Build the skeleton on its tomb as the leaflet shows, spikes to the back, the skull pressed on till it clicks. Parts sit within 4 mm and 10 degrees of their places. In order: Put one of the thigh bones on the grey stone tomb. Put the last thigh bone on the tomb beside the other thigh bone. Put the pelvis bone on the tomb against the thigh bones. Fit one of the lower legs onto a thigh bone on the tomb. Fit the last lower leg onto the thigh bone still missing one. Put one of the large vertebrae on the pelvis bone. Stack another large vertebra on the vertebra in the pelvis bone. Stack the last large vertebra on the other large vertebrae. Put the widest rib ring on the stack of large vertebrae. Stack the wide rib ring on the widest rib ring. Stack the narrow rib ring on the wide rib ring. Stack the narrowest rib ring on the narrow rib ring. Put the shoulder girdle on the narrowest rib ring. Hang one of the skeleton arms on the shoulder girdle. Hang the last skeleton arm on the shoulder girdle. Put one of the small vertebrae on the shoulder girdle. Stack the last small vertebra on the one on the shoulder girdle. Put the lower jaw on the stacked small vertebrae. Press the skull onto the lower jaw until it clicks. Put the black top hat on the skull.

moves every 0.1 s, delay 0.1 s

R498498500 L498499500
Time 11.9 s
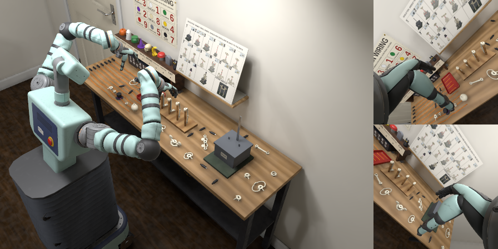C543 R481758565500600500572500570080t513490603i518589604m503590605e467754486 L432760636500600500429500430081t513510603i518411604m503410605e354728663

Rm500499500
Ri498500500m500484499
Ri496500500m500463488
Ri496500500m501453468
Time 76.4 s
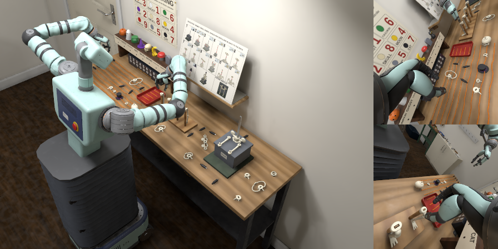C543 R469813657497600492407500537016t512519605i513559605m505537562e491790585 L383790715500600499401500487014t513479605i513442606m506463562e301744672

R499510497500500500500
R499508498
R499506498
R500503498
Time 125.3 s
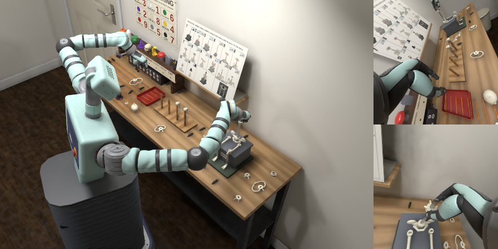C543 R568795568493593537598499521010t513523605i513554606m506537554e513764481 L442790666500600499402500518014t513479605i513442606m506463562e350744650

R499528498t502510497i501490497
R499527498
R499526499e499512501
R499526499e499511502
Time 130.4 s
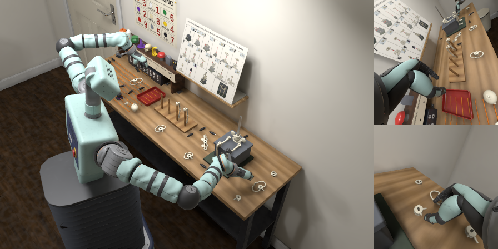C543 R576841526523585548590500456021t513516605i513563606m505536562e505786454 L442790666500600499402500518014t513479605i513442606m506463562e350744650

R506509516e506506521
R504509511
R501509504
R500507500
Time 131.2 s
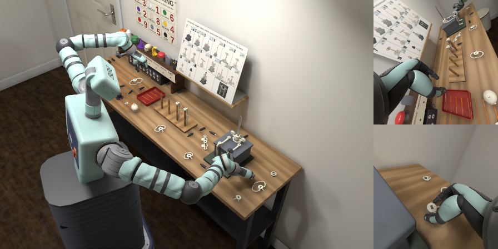C543 R579849533523585548590500456021t513516605i513563606m505536562e507791463 L442790666500600499402500518014t513479605i513442606m506463562e350744650

Rt500505500i500496500
Rt500507500i500494500
Ri500494500
Rt500506500i500494500
Rt499505500i500494500
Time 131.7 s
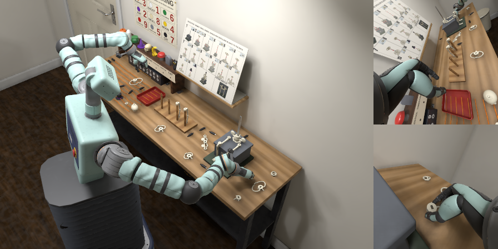C543 R579849532523585548590500456013t513521605i513558606m505536562e507791463 L442790666500600499402500518014t513479605i513442606m506463562e350744650

Rt500502499i500496499
Rt500506498i501493498m500500499
Rm500500497
Rt500505499i500496499
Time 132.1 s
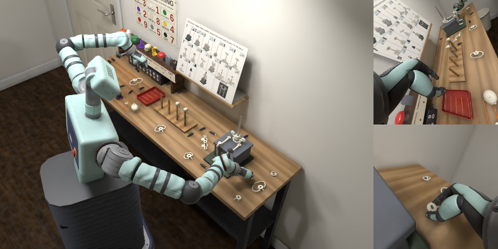C543 R579849532523585548590500456011t513522605i513556606m505536562e507791463 L442790666500600499402500518014t513479605i513442606m506463562e350744650

Rm500500497
Rm500500498
Ri501496499
hold
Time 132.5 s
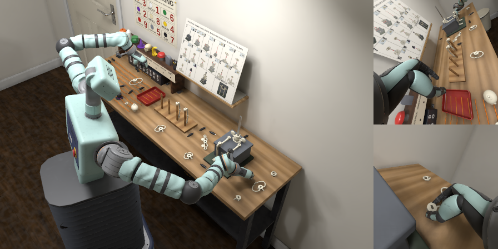C543 R579849533523585548590500456011t513522605i512556605m505536559e507791463 L442790666500600499402500518014t513479605i513442606m506463562e350744650

R499497499
R499489499500499500500
R499480500500497500500
R499472501500493500500
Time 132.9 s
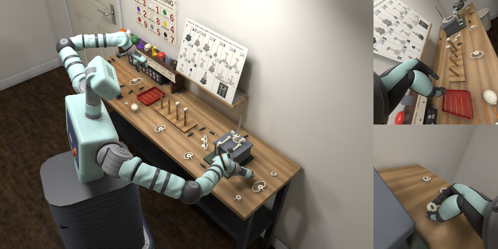C543 R579847532523585548590500456011t513522605i513556605m505536558e507790462 L442790666500600499402500518014t513479605i513442606m506463562e350744650

R498466501500489500500
R494464504500486500500
R491464507501484500500e501476490
R489463509501484501500
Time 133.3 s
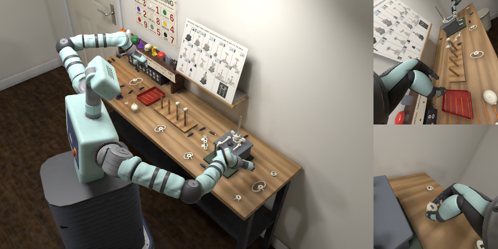C543 R578833534516585550595500470010t513523605i513556605m505536558e507782457 L442790666500600499402500518014t513479605i513442606m506463562e350744650

R488463509500484501500t501506499i500494499m500501499
R488464510500483500500m500501498
R487464511500483500500t502507498i501493498
R487464511500484501500t501508498i501492498m500500498
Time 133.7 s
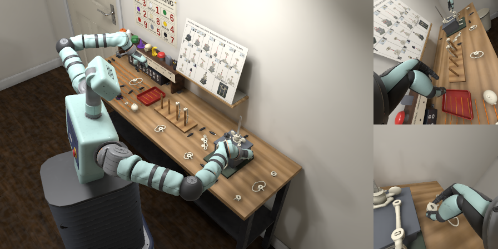C543 R572818538503585553600500495010t513523605i513556606m505537557e507772454 L442790666500600499402500518014t513479605i513442606m506463562e350744650

R487466510501486501500
R489473508501489501500m500500498
R492481506500493501500t500507498
R496489502500497500500t500506499i501494499
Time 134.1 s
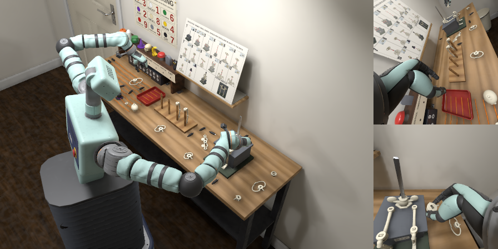C543 R566803543490585552599501517010t513523604i513555605m505537555e507765454 L442790666500600499402500518014t513479605i513442606m506463562e350744650

Rt500504499i500495499m500500501
Ri501495499m500500502
hold
Rm500500502
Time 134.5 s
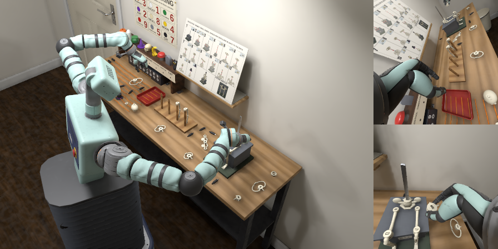C543 R566802544490585552598501518011t513523604i512555606m505537555e507765453 L442790666500600499402500518014t513479605i513442606m506463562e350744650

B500495504
B500486512
R500499497 B500477520
B500468528
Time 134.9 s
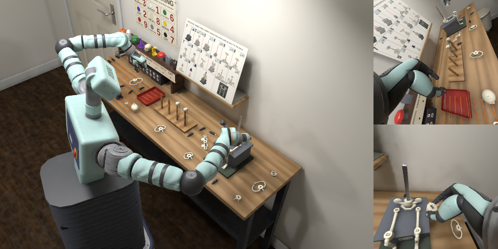C543 R566801545489585551598501520011t513523604i513555606m505537557e509765453 L440790666500600499401500516014t513479605i513442606m506463562e349744647

B501459536
B502452542
B502446547
B502440552
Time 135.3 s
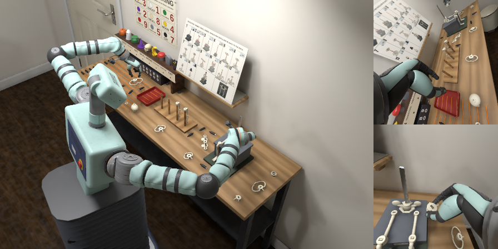C543 R572802547484585550595501530011t513523604i513555606m505537557e525765450 L434790653500600500400500506014t513479605i513442606m506463562e345744626

B502437556
B502435558
B503433559
B503433558
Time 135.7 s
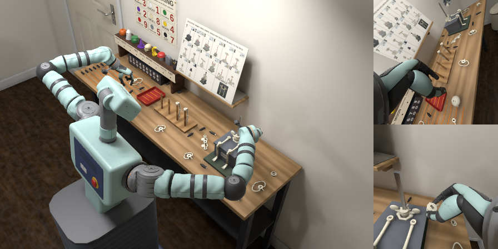C543 R579802552475585547589501546011t513523604i513555606m505537557e549765449 L425790633500600500401500488014t513479605i513442606m506463562e342744591

B503436556
B502440553
B502444549
B502449544
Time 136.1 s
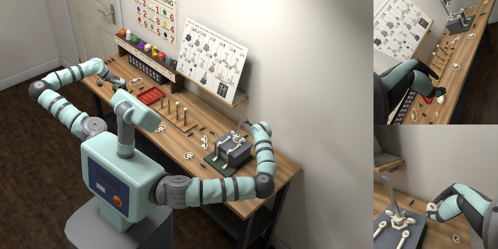C543 R587802559467585542579501561011t513523604i513555606m505537557e575765452 L421789612500600500404500471014t513479605i513442606m506463562e346744556

B501456539
B500465532
B500474523
B501483515
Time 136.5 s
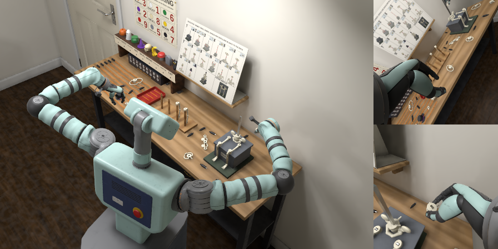C543 R591802564462585537571501570011t513523604i513555606m505537557e592765457 L420789596500600500408500460014t513479605i513442606m506463562e352744532

B501492507
hold
hold
hold
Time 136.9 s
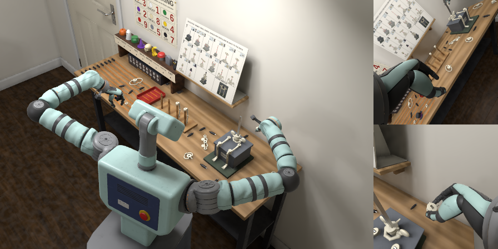C543 R591802566461585536569501572011t513523604i513555606m505537557e596765459 L419790594500600500410500457014t513479605i513442606m506463562e354744527

R500498498
hold
hold
hold
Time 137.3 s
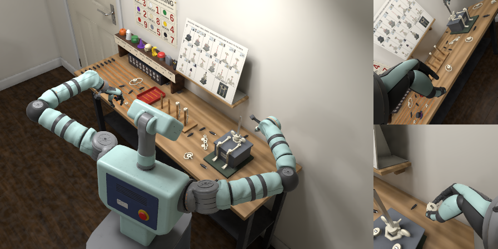C543 R591802566462585536569501572011t513523604i513555606m505537557e596765459 L419790593500600500410500457014t513479605i513442606m506463562e354744527

hold
hold
R495492499500496500500
R490485500500492500500
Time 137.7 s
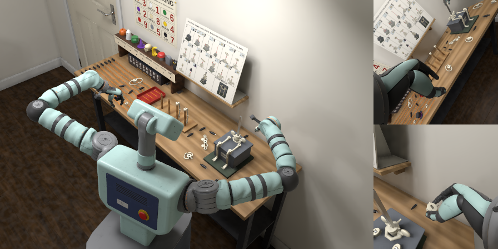C543 R591802566462585536569501572011t513523604i513555606m505537557e596765459 L419790594500600500410500457014t513479605i513442606m506463562e354744527

R486479501501488499500
R483475501501485499500
R481474501501483499500
R481474501501482499500
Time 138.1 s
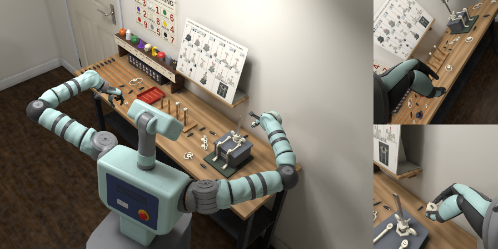C543 R585794567457585530556499583011t513523604i513555606m505537557e595763460 L419790594500600500410500457014t513479605i513442606m506463562e354744527

R481474502501483499500
R482475502501484500500
R484481501501488500500
R487487500501492500500
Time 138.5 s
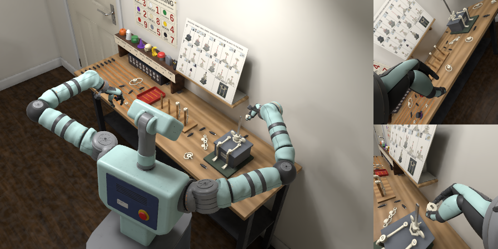C543 R576783568452586519532498595011t513523604i513555606m505537557e594761465 L419790594500600500410500457014t513479605i513442606m506463562e354744527

R493492499500496500500
hold
hold
hold
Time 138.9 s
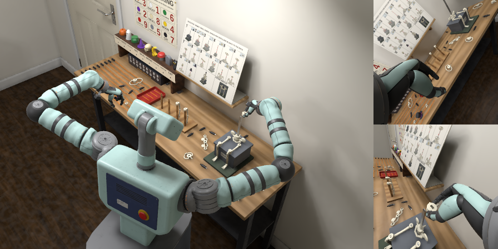C543 R573780568451586515525497597011t513523604i513555606m505537557e593761467 L419790594500600500410500457014t513479605i513442606m506463562e354744527

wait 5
R494499500501501500500
R489499500501502500500
R490500500
R493502500500501499500
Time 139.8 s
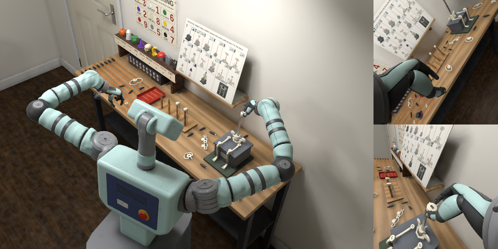C543 R570780569451586517527497596011t513523604i513555606m505537557e593760467 L419790594500600500410500457014t513479605i513442606m506463562e354744527

R497504500
R499504499500501500500
R500504499
R500503498
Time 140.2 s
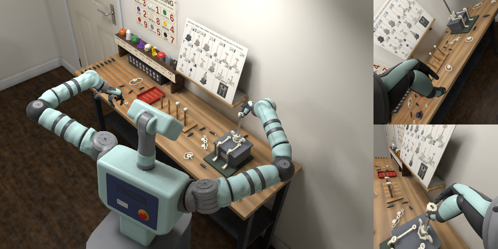C543 R568782569452586517528497596011t513523604i513555606m505537557e593761467 L419790594500600500410500457014t513479605i513442606m506463562e354744527

R500503498
R500503499
R500501499
hold
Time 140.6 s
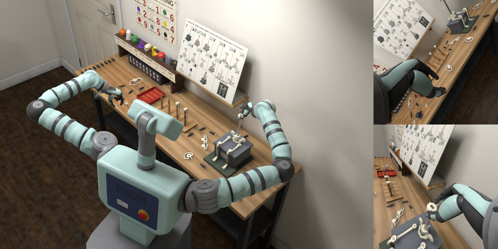C543 R568784569452586517528497596011t513523604i513555606m505537557e593762467 L419790594500600500410500457014t513479605i513442606m506463562e354744527

hold
R500508498
R500517498
R500522499
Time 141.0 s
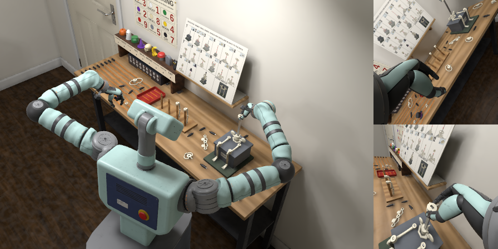C543 R568786569452586517528497596011t513523604i513555606m505537557e593763467 L419790594500600500410500457014t513479605i513442606m506463562e354744527

R500524499
R500525498
R500525498
R500525499
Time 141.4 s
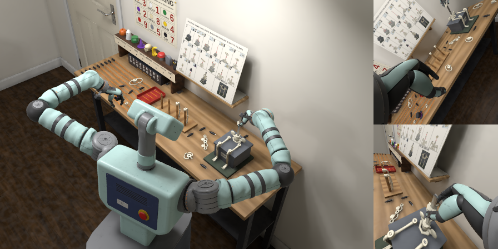C543 R568798569452586517528497596011t513523604i513555606m505537557e594770466 L419790594500600500410500457014t513479605i513442606m506463562e354744527

R500525499
R500524499
R500522499e499510501
R500517498e499507501
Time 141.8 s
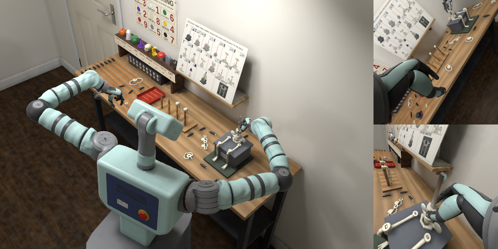C543 R568809569452586517528497596011t513523604i513555606m505537557e593774466 L419790594500600500410500457014t513479605i513442606m506463562e354744527

R500510498e499505501
hold
hold
R500499499
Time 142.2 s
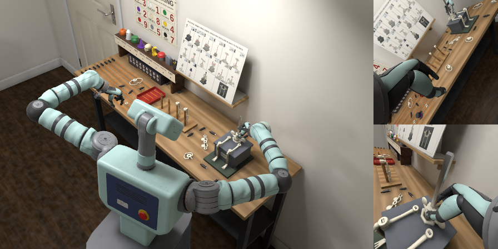C543 R569814569452586517528497596011t513523604i513555606m505537557e593776465 L419790594500600500410500457014t513479605i513442606m506463562e354744527

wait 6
Rt501502500i500497500
Rt501500500i500499500
Rt500499500i500501500
R499499499t499498500i500502500
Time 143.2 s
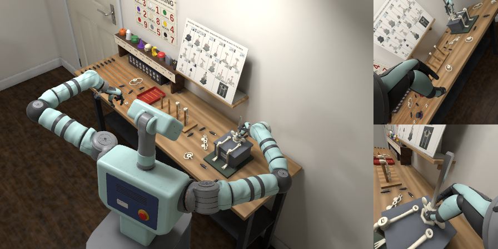C543 R569814569452586517528497596011t513522605i513556606m505537557e593776466 L419790594500600500410500457014t513479605i513442606m506463562e354744527

Rt499498500i500503500
Rt500497500i500503500
R500498499t500496500i500505500m500500502
Rm500499503
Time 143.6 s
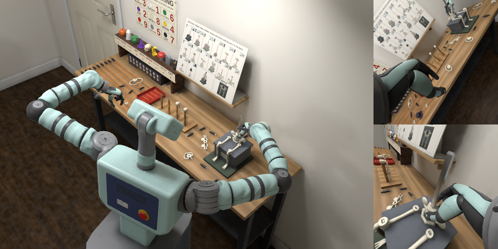C543 R568814569452586517528497596016t513519605i513559606m505537557e593776466 L419790594500600500410500457014t513479605i513442606m506463562e354744527

Rm500499504
Rm500500503
Rm500500502
hold
R501494499500499500500m500500501
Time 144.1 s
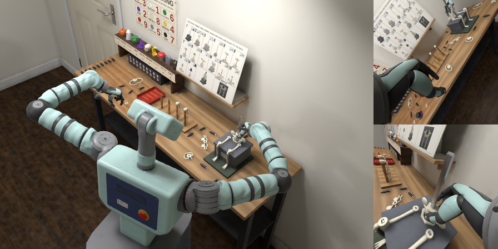C543 R568814569452586517528497596020t513517605i513562606m505536561e593776466 L419790594500600500410500457014t513479605i513442606m506463562e354744527

R502486498500497500500
R507480497500494499500
R514477496500490499500
R515481493500487499500t500499500
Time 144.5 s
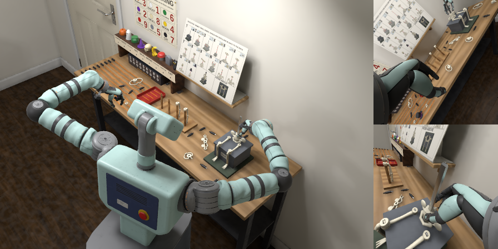C543 R570810569452586515523497597020t513517605i513563606m505536562e593775466 L419790594500600500410500457014t513479605i513442606m506463562e354744527

R512489489500488499500
R508498484500489499500
R504504478500486499500
R502508474499484499500
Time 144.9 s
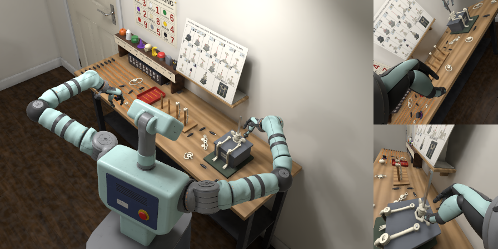C543 R575805564451587505505496600021t513516605i513563606m505536562e593775465 L419790594500600499410500457014t513479605i513442606m506463562e354744527

R500511473499483499500
R497512474500483499500
R496513476500483498500
R496513476499482498500
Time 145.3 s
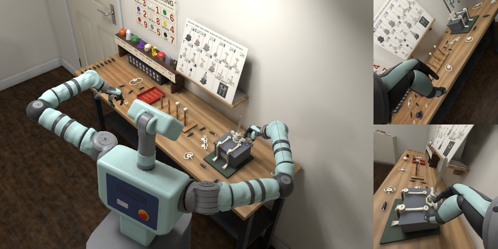C543 R575810553453588493480497598021t513516605i513563606m505536562e594778461 L419790594500600500410500457014t513479605i513442606m506463562e353744527

R496513476500482499500
R496513477500482499500
R495513477500482498500
R495513477500483498500
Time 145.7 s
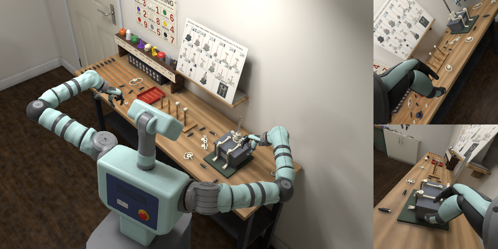C543 R574817541460590480451497587021t513516605i513563606m505536562e594783458 L419790594500600500410500457014t513479605i513442606m506463562e354744527

R495513477500483498500
R495514477500482498500
R495513477500482499500
R494513476500482499500
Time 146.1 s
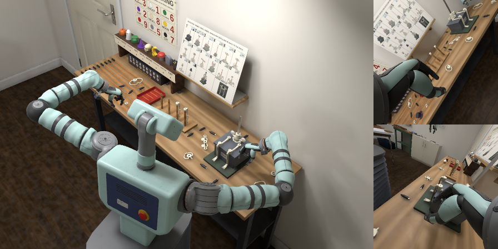C543 R572823532469591473432498573021t513516605i513563606m505536562e594784456 L419790594500600500410500457014t513479605i513442606m506463562e354744527

R494514475501483499500
R495515474501483499500
R495515473501482499500
R494515473501483499500
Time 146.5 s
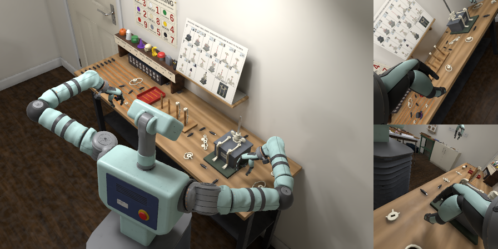C543 R570830521478592467415499552021t513516605i513563606m505536562e594787453 L419790594500600500410500457014t513479605i513442606m506463562e354744527

R494514474501484499500
R495512477500487499500
R497509482500491499500
R498506488500494500500
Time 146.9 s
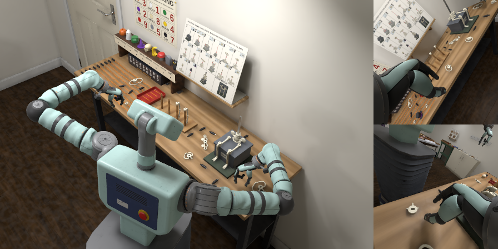C543 R568837510488593464405500530021t513516605i513563606m505536562e594789449 L419790594500600500410500457014t513479605i513442606m506463562e354744527

hold
hold
hold
hold
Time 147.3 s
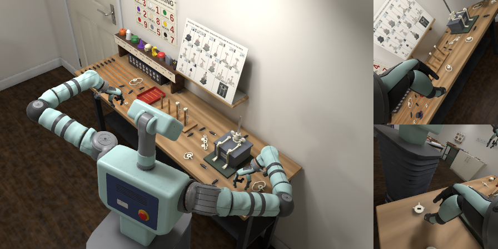C543 R567839507490593464403500525021t513516605i513563606m505536562e594790448 L419790594500600500410500457014t513479605i513442606m506463562e354744527

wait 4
R498503493
R496508487e501500490
R496510485
R496512485
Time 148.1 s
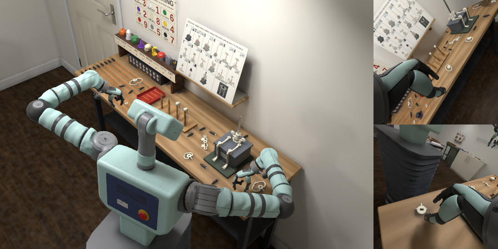C543 R566841505490593464403500525021t513516605i513563606m505536562e595790446 L419790594500600499410500457014t513479605i513442606m506463562e354744527

R498512490
R499511495
R499509498
R500507499
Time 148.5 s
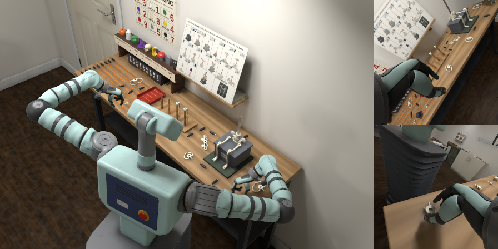C543 R565846500490593464403500525021t513516605i513563606m505536562e594792442 L419790593500600500410500457014t513479605i513442606m506463562e354744527

hold
hold
R499499499t500503500i500495500
Rt500506500i500493500
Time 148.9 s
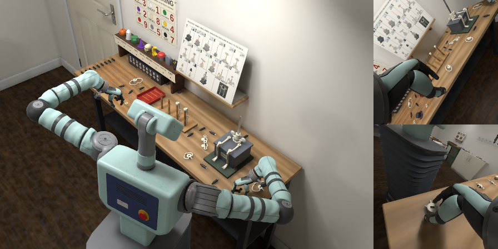C543 R565849500490593464403500525021t513516605i513562606m505536562e594793442 L419790594500600500410500457014t513479605i513442606m506463562e354744527

Ri500493500
Rt500505500i500492499
Rt500505500i500493500
Rt500501499i500496499
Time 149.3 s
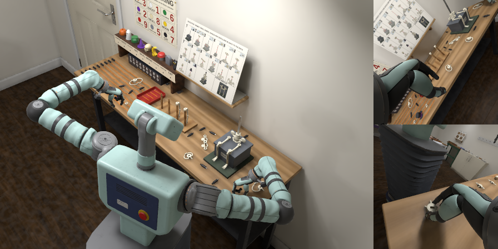C543 R565849500490593464403500525012t513521605i513555606m505536562e594794442 L419790594500600500410500457014t513479605i513442606m506463562e354744527

Rt500506498i501493498m500500499
Rt500508498i501492497m500500497
Rt500509498
Rm500500497
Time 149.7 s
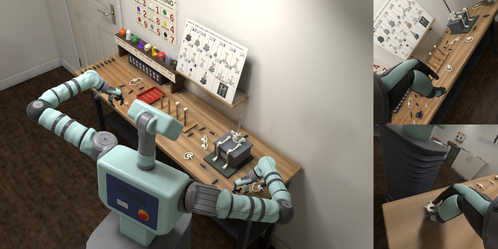C543 R565849500490593464403500525011t513521604i513553605m505537560e594794442 L419790594500600500410500457014t513479605i513442606m506463562e354744527

Rm500500497
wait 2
R500491501500503500500m500500497
R501483503500506500500
R502480507500510500500
